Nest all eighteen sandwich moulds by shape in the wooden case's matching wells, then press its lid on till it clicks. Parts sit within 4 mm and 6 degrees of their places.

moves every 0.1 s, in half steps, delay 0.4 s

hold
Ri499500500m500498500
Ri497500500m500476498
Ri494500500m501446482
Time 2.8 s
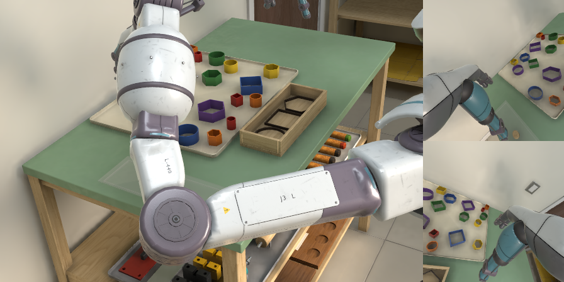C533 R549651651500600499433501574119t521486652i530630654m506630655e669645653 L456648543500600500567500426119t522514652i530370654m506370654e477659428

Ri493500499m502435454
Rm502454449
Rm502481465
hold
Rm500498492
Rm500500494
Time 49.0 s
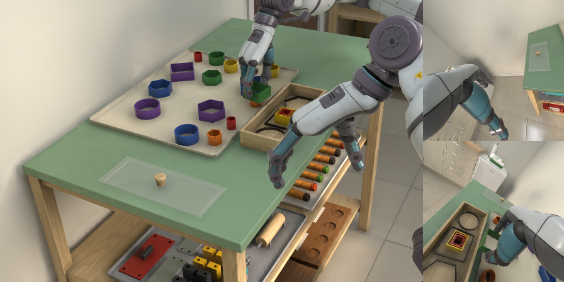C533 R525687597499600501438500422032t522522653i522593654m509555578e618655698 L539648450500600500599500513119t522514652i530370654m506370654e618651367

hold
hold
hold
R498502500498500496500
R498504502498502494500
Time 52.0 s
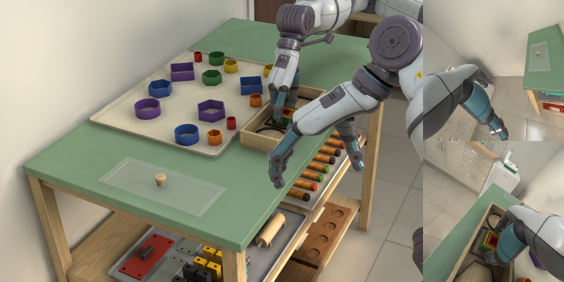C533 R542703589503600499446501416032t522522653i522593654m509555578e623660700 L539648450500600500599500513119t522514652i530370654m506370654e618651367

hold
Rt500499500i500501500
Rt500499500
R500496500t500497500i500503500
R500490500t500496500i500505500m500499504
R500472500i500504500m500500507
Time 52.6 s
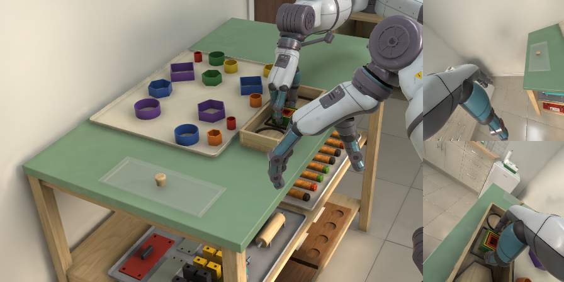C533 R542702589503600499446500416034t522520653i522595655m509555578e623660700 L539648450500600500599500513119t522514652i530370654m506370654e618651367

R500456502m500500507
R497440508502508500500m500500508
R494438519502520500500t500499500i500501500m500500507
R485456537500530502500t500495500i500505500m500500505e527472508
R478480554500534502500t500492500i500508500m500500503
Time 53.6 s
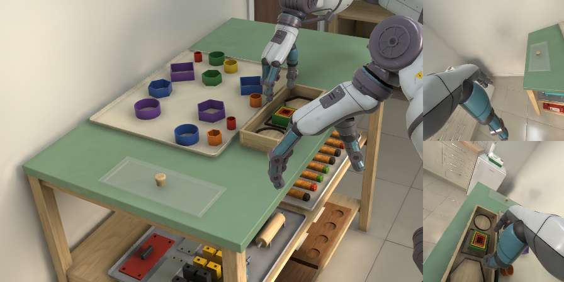C533 R538688598502600499430501429050t522510653i522606655m509555592e627654702 L539648449500600500599500513119t522514652i530370654m506370654e618651367

R475512564502536502500
R475512562502536502500
R475512562502538502500e518498504
R475512562502538502500e514496503
R475512562502536502500e510498501
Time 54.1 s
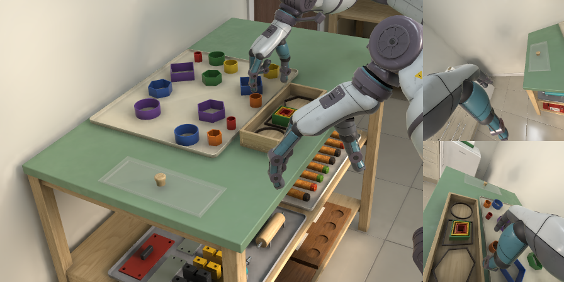C533 R532691614502600499410501456053t522508653i522608655m509555593e636655704 L539648449500600500599500513119t522514652i530370654m506370654e619651367

R475510562502536502500e508502501
R475512562502534502500e510502503
R477512558502524502500
R480512550
R488508529
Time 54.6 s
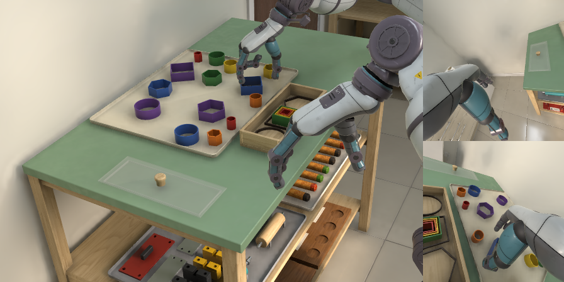C533 R525694630501600499401501487053t522508653i522608655m509555593e640655705 L539648449500600500599500513119t522514652i530370654m506370654e618652367

hold
hold
hold
R500500500
R500502500
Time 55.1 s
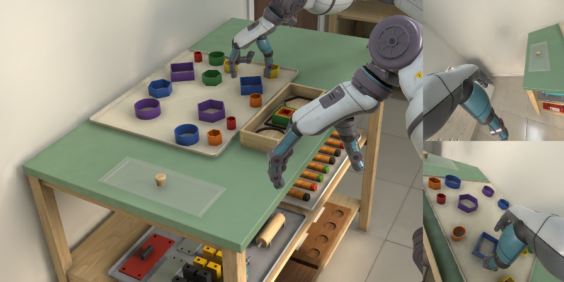C533 R521696642500600500400500501053t522508653i522608655m509555593e643656706 L539648450500600500599500513119t522514652i530370654m506370654e618651367

R502516500
R504530500t500501500i500498500
R502538500t500505500i500495500
R502536500i500495500
R500524500t500504500i500495500
Rt500504500i500495500
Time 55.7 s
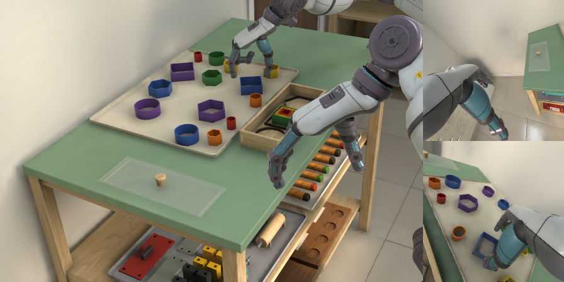C533 R521697642500600500400500500053t522508653i522608655m509555593e643656706 L539648450500600500599500513119t522514652i530370654m506370654e618651367

Rt500504500i500495500
Rt500504500i500495500
Rt500499500i499500500
Rt500503500i500497500m500500499
Rt500507500i501493500m500500496
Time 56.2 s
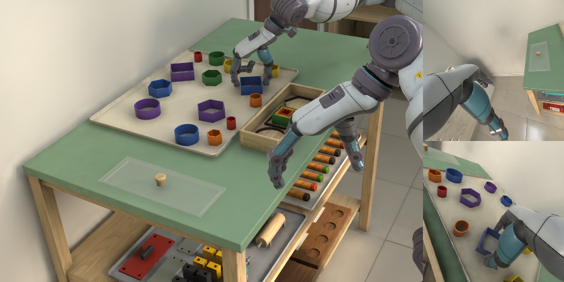C533 R521704642500600500400500500044t522513653i522601655m509555593e643659706 L539648450500600500599500513119t522514652i530370654m506370654e618651367

R500496500t500510499i501491499
R500478500m500500496
R500458498500498500500t500511499i501490499m500500496
R501438494500490500500t500510499m500500496e498478500
R507432485500480500500m500500496
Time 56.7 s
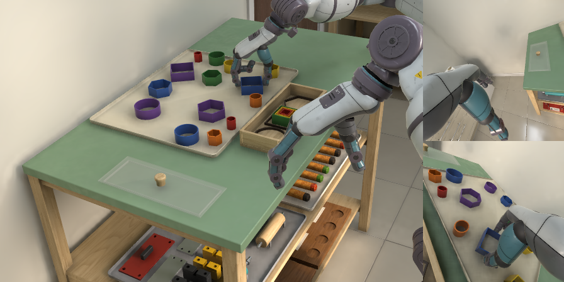C533 R521704642500600500400500500041t522515653i521598655m509555591e644659706 L539648450500600500599500513119t522514652i530370654m506370654e618651367

R513442469500470500500m500500496
R520462450500464498500
R523480440500462498500m500500496
R525490436500464500500
R525498434498464500500
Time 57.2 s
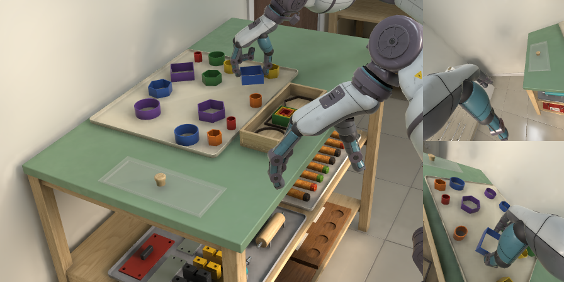C533 R522693640500600500400500494039t522516653i521597654m509555584e643655706 L539648450500600500599500513119t522514652i530370654m506370654e618651367

R526498432498462498500e482496496
R525500434498462498500e477494494
R525502434500462500500
R527504434500462500500
R527504434500462498500
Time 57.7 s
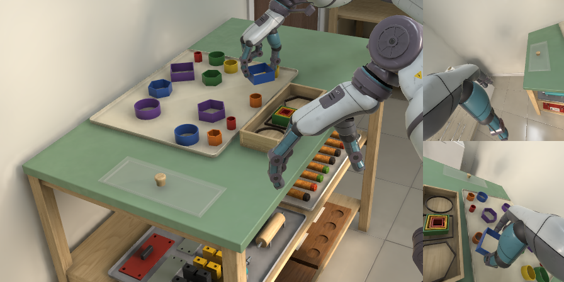C533 R527687626499600501407500463039t522516653i521597654m509555579e640655705 L539648450500600500599500513119t522514652i530370654m506370654e618651367

R525506434498462498500
R525508434498462498500
R525510436500464500500e465500489
R525514436500466500500
R523514442498478498500
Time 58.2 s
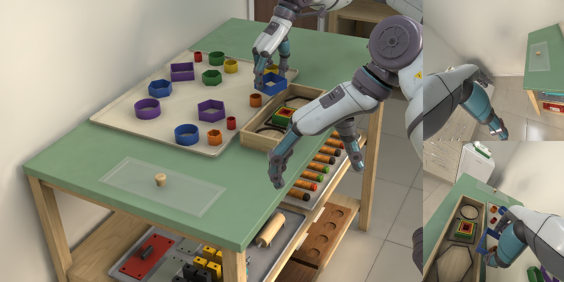C533 R534687609500600501424500435039t522516653i521597654m509555579e634654704 L539648450500600500599500513119t522514652i530370654m506370654e618651368

R520516450
R512508471
hold
hold
hold
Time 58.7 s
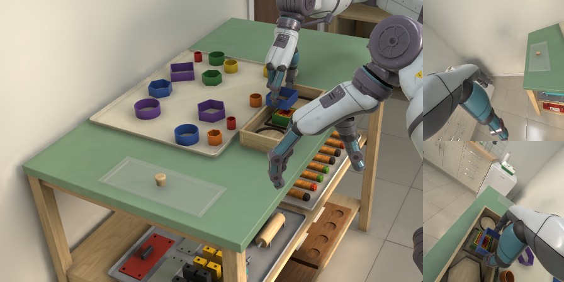C533 R541690593500600500446500416039t522516653i521597654m509555579e625655701 L539648449500600500599500513119t522514652i530370654m506370654e619651367

hold
R498500500
hold
hold
hold
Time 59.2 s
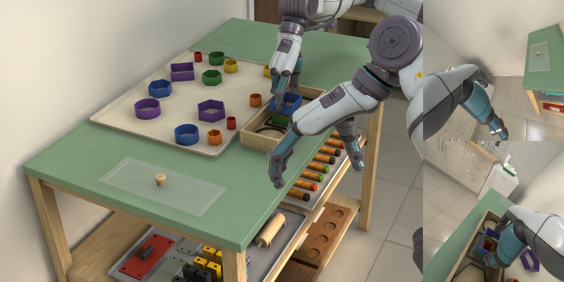C533 R542691589500600500447500415039t522516653i521597654m509555579e623656700 L539648450500600500599500513119t522514652i530370654m506370654e619651367

R498502500
R498504498
R498508498
R500510500
R500512500
R500512500
R500512500
R500512500
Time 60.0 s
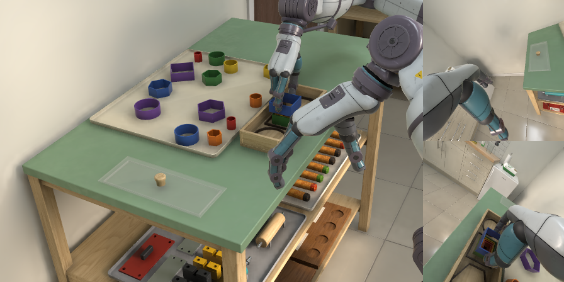C533 R541692589500600500447500415039t522516653i521597654m509555579e623656700 L539648450500600500599500513119t522514652i530370654m506370654e619651367

R500512500
R500512500
R500512500
R502512500
R502512500
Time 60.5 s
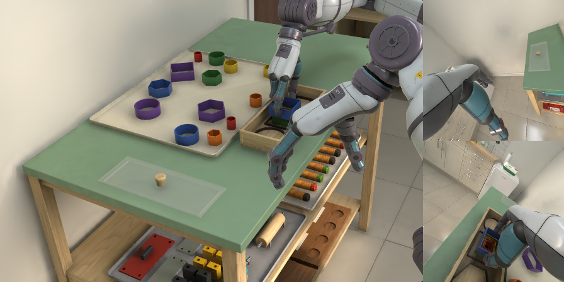C533 R541695589500600500447500415039t522516653i521597654m509555579e623658700 L539648450500600500599500513119t522514652i530370654m506370654e619651367

R500512500
R500512500
R500512500
R500510500
R500510500e502498502
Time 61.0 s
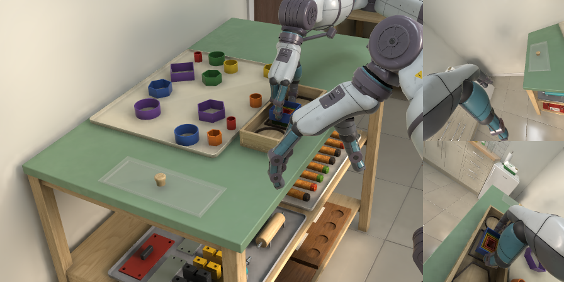C533 R542698589500600500447500415039t522516653i521597654m509555579e623659700 L539648450500600500599500513119t522514652i530370654m506370654e619651367

R500510500e502496502
hold
hold
hold
hold
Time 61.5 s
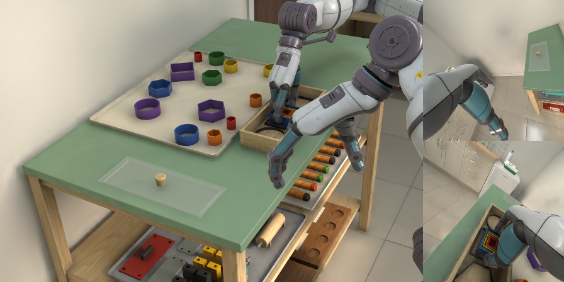C533 R542701589500600500447500415039t522516653i521597654m509555579e624660700 L539648450500600500599500513119t522514652i530370654m506370654e619651367

hold
hold
R502500500
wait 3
Rt500505500i500495500
R500498500t500501500i500499500
Rt500499500i500501500
hold
Rt500499500i500501500
Rt500499500
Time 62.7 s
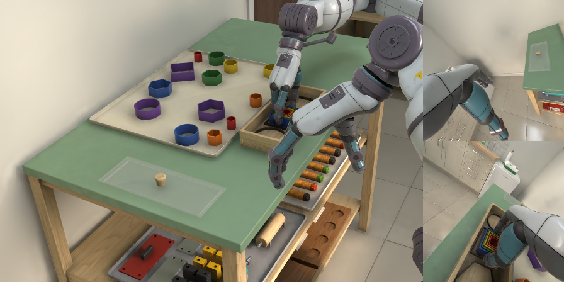C533 R542702589500600500447500415040t521516653i521598655m509555579e624660700 L539648450500600500599500513119t522514652i530370654m506370654e618651367

R500496500t500495500i500505500m500500501
R500490500i500506500m500499506
R500472500t500497500m500500507
R498454502t500501500i500501500m500500508
R487436515500506500500t500498500i500503500m500500507
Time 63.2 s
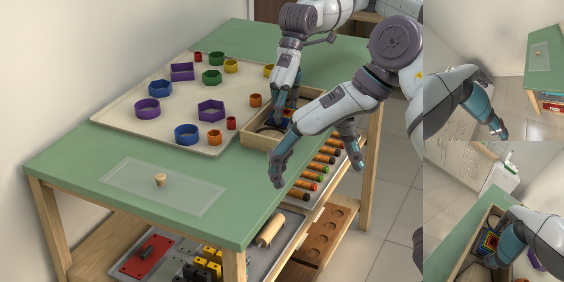C533 R542702589500600500447500415043t521514653i521600655m509555579e624660700 L539648450500600500599500513119t522514652i530370654m506370654e618651367

R470430531500514500500t500494500i500507500m500500506
R450450554500522498500t500492500i500508500e508476503
R434478574500526500500e514484505
R425500585500530500500
R425506585500530500500
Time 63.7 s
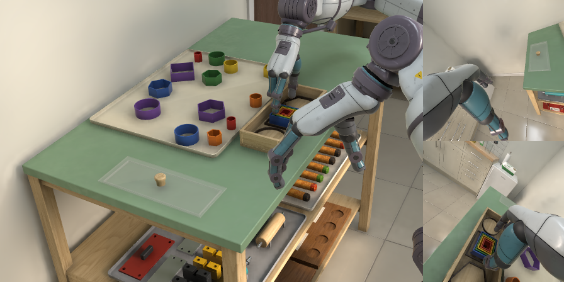C533 R540691591500600500444500417050t521509653i521607655m509554590e623657700 L539648449500600500599500513119t522514652i530370654m506370654e618651367

R425510585500530500500
R425510585502530502500
R425510585502530502500e496496498
R425508583502530502500
R425508583502530502500
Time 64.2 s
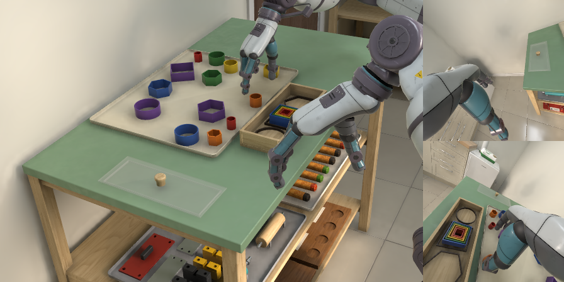C533 R523687610501600499426500432061t521503653i521613655m509554592e625654701 L539648450500600500599500513119t522514652i530370654m506370654e619651367

R425510583502530502500
R425510585502530502500
R425510585502530502500e475496490
R425510583502530502500e473494488
R425508583502530502500e469494487
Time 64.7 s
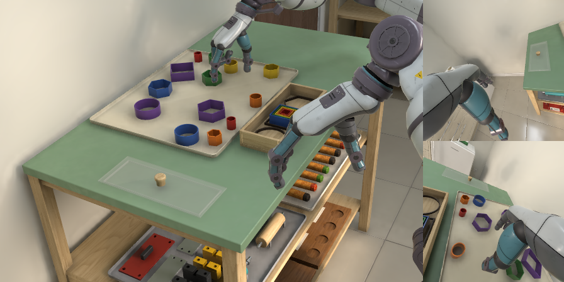C533 R504689631501600499411500454061t521503653i521613655m509554592e624655700 L539648449500600500599500513119t522514652i530370654m506370654e618651367

R425510585502530502500e467498485
R425514583502528502500e458500481
R425516583502524502500e458502479
R428516576502520502500e458504477
R441514563e462504479
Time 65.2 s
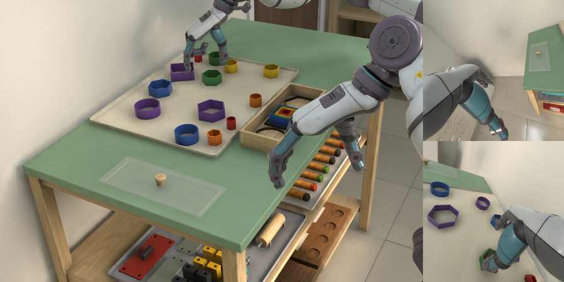C533 R485691652501600499402501478061t521503653i521613655m509554592e617654697 L539648450500600500599500513119t522514652i530370654m506370654e618651367

R458512548e468504483
R476508526
hold
hold
hold
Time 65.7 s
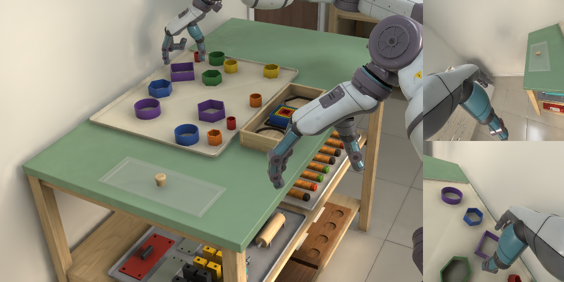C533 R468695670501600499400501494061t521503653i521613655m509554592e606655692 L539648450500600500599500513119t522514652i530370654m506370654e618651367

hold
R500518498
R502534496t500502500i500499500
R504546498t500506500i500495500
R502540498
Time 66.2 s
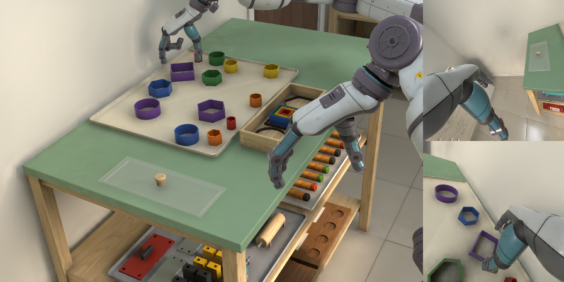C533 R466696673500600500400500494061t521503653i521613655m509554592e604655691 L539648450500600500599500513119t522514652i530370654m506370654e618651367

R500526500t500505500i500495500
Rt500504500i500495500
R500500500t500504500i500495500
Rt500504500i500495500
Rt500500501i500499500
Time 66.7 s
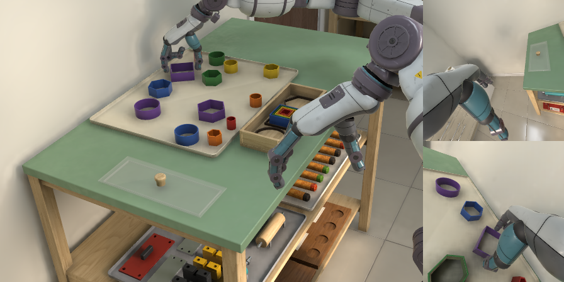C533 R467704672500600500400500494053t521508653i521609655m509554592e605659691 L539648450500600500599500513119t522514652i530370654m506370654e618651367

Rt500503500i501496500m500500499
Rt500508500i501493500m500500496
R500496500t500510499i501491500
R500478500m500500496
R502454498t501510500i501490500m500500496e500478500
R509428489500494500500m500500496e504468502
R524418474500486500500m500500496e510468505
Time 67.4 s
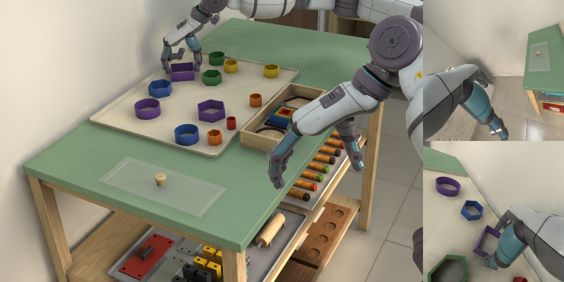C533 R467704672500600500400500494047t521511653i521604655m509554591e605659691 L539648450500600500599500513119t522514652i530370654m506370654e618651367

R544434452500478500500m500500496e523480512
R564464430500474500500e540492521
R574490420500470500500m500500496e542502523
R577498415500470498500e540506521
R575500415500470498500e540506519
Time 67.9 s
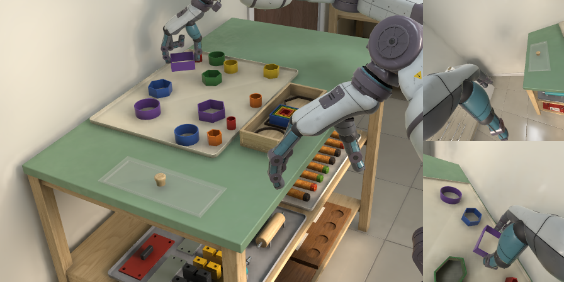C533 R469692670500600500401500490046t522512654i521604655m509554584e606654692 L539648450500600500599500513119t522514652i530370654m506370654e618651367

R577500413498470498500m500501499e533504515
R577500415498470498500
R577502415498470496500
R575504415498470496500
R575504413498470498500e517502507
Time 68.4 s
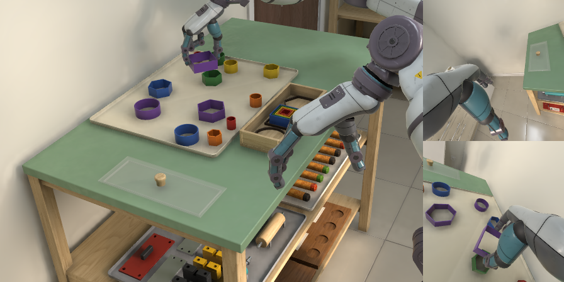C533 R486687651499600501406500466046t522512654i521604655m509554579e616654697 L539648450500600500599500513119t522514652i530370654m506370654e618651367

R577504413498470498500e517500507
R577500415500470498500e512500505
R577500413498468498500e508502503
R577504413498470498500
R575506413498470498500
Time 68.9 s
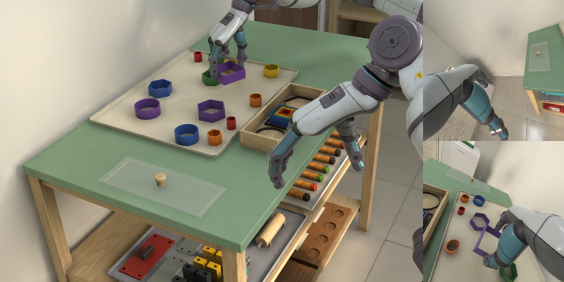C533 R505687629499600501418500443047t522512654i521604655m509555578e623655700 L539648450500600500599500513119t522514652i530370654m506370654e618651367

R575508413500470496500
R573512416500474498500e490504497
R572518420498480498500e492502497
R559518435498488498500e494498497
R544516452
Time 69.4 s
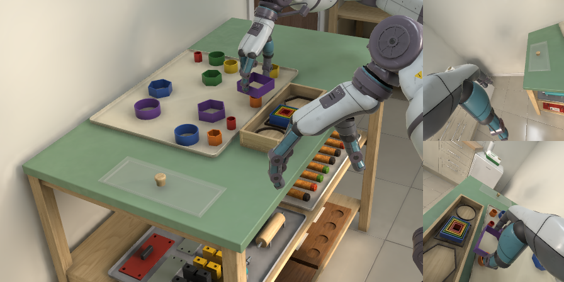C533 R525687608499600501435500424047t522512654i521604655m509555578e625655701 L539648450500600500599500513119t522514652i530370654m506370654e618651367

R524510474
R509506489
hold
hold
hold
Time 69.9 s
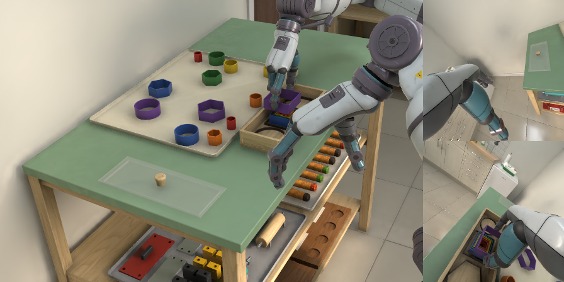C533 R541690590499600501447500415047t522512654i521604655m509555578e623655700 L539648449500600500599500513119t522514652i530370654m506370654e618651367

R500500502498500498500
R500504502
R498508504498502498500
R498510502
R500510500
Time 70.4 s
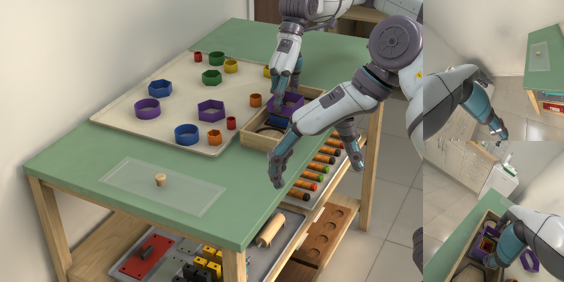C533 R542691589500600500447500415047t522512654i521604655m509555578e623656700 L539648450500600500599500513119t522514652i530370654m506370654e619651367

R500512498
R500512500
R500510500
R500510500
R500510500
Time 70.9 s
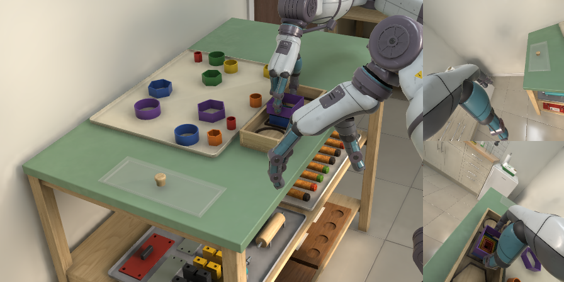C533 R542693589501600499446499416047t522512654i521604655m509555578e623657700 L539648450500600500599500513119t522514652i530370654m506370654e619651367

R500512500
R500510500
R500510500
R500510500
R500512500
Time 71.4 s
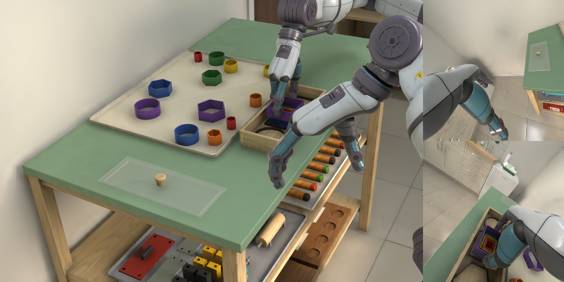C533 R542696589501600499446499416047t522512654i521604655m509555578e624658700 L539648450500600500599500513119t522514652i530370654m506370654e619651367

R500512500
R500510500
R502510500
R502510500
R500512500
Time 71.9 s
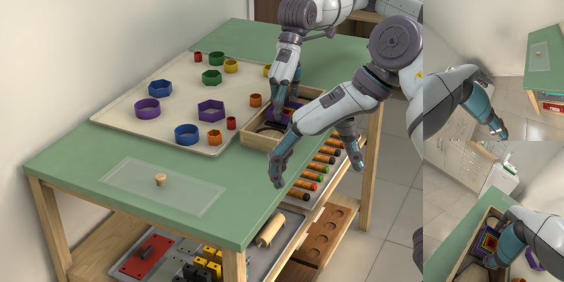C533 R542699589501600499446499416047t522512654i521604655m509555578e624660700 L539648450500600500599500513119t522514652i530370654m506370654e619651367

hold
R500504500
hold
hold
R500502500t500505500i500495500
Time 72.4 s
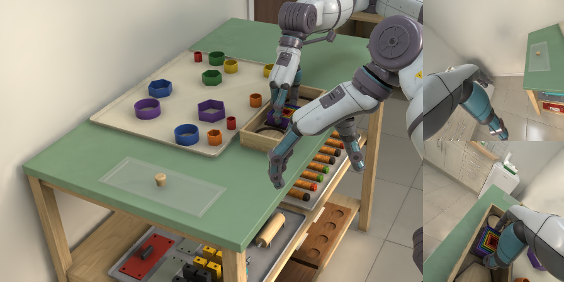C533 R542701589501600499446499416047t522512654i521604655m509555578e624661700 L539648450500600500599500513119t522514652i530370654m506370654e619651367

Rt500501500i500499500
Rt500499500i500501500
hold
Rt500499500i500501500
Rt500499500i500501500
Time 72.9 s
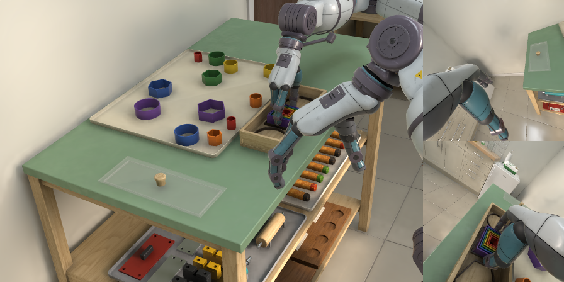C533 R542702589501600499446499416047t522512654i521604655m509555578e624661700 L539648450500600500599500513119t522514652i530370654m506370654e619651367

R500494500t500495500i500505500m500500501
R500486500m500499507
R500472500m500498509
R498458498t500501500i500498500m500499512e492476497
R486440497500498500500t500506500i500494500
R468434497500496500500t500509500i500491500
R440460497500496500500t500510500i500490500
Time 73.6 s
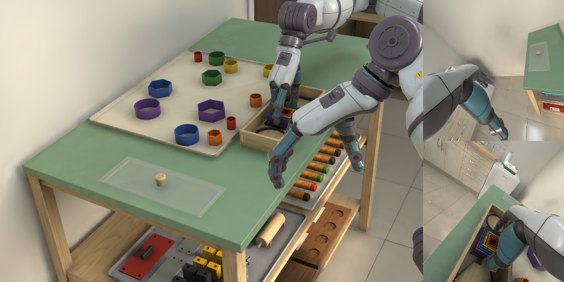C533 R542700589501600499446499416055t522506654i521610655m509554583e624661700 L539648450500600500599500513119t522514652i530370654m506370654e619651367

R413498495502494500500t500510500i500490500e435498471
R399524496502494500500t500509500i501489500e429508466
R399528494502494502500t500509500i500495500e431510464
R401526494500494502500t500507500i501495500e435514463
R407520494500494502500t500503500i500496500
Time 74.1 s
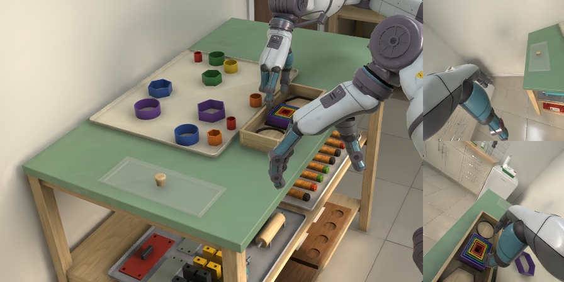C533 R534688589501600499448499414040t522516654i521599655m509554593e618656698 L540648449500600500599500513119t522514652i530370654m506370654e618651367

R423518496t500500499i500498500
R444512497t500504499i500495499m500500499
R470506499t500501500i500499500m500501500
R490502499t500501500i500498500
Ri500501500
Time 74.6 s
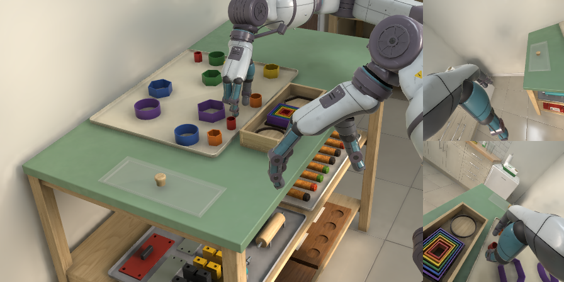C533 R509694587502600499454500411025t521526654i522589655m509554593e600658689 L539648450500600500599500513119t522514652i530370654m506370654e618651367

hold
Ri500501500
R502510502
R504526502
R504540502t500503500i500498500
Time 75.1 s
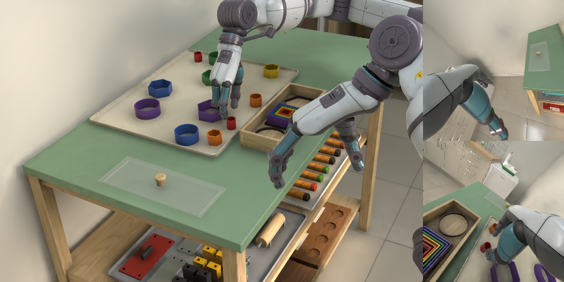C533 R503696587501600500453500412023t521528653i522587654m509555593e595660685 L539648450500600500599500513119t522514652i530370654m506370654e618651367

R502544502t500504500i500496500e506512505
R500536502t500504500i500496500
Rt500503500i501496500
Rt500503500i501496500
Rt499503500i500496500
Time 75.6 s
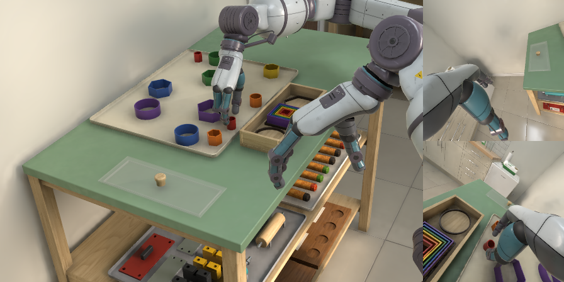C533 R504701587500600500453500411021t522529653i522587655m509555593e596662686 L539648450500600500599500513119t522514652i530370654m506370654e618651367

Rt500503500i500496500
Rt500503500i500496500
Rt500504500i500496500
Rt500501500i500499500
R500488500t501504499i501495499m500499498
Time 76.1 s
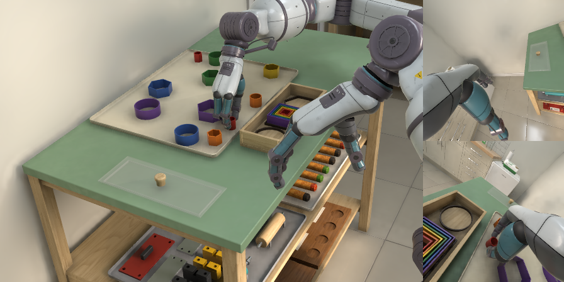C533 R504705587500600500453500412013t521534653i523581655m509555593e597663686 L539648449500600500599500513119t522514652i530370654m506370654e618652368

R500468500t501508498i502492498m500499496
R504438498500498502500
R513414491502496502500t501510498i501490498m500500496e496462496
R536420475502494500500m500500496e498460498
R564452452500492498500i501491497m500500496e504470502
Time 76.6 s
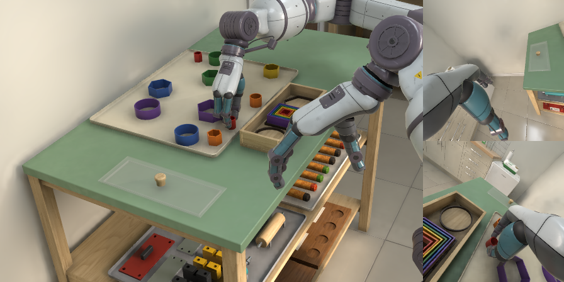C533 R504703587500600500453500412010t522536653i523579655m509554592e597663686 L539648450500600500599500513119t522514652i530370654m506370654e618652368

R583492439500490498500m500500496
R589508434500490500500
R582520443500492500500m500500496
R564518454e506502505
R540512471498496498500
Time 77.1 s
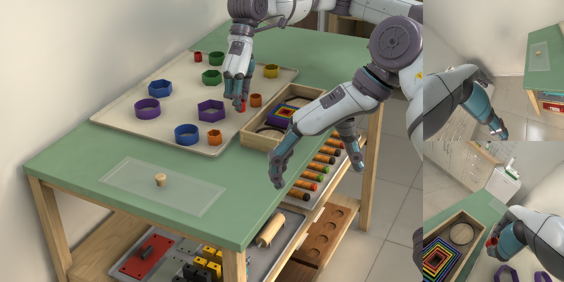C533 R513688581500600500458500409009t521536653i524578655m509554585e597656686 L539648449500600500599500513119t522514652i530370654m506370654e618651367

R517506487m500501498
R504502496
hold
hold
hold
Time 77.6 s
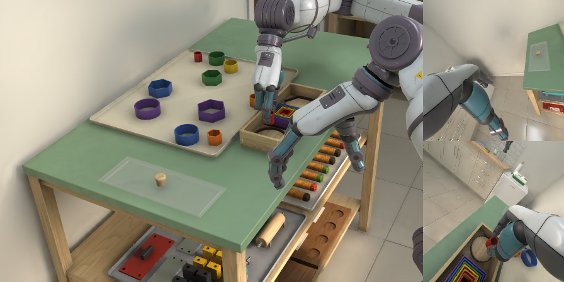C533 R529691569500600500463500407009t521536653i524578654m509554580e598656687 L539648449500600500599500513119t522514652i530370654m506370654e618651367

R498504500500500498500
R498506500498500494500
R498510500
R500510500
R500512500
R500512500
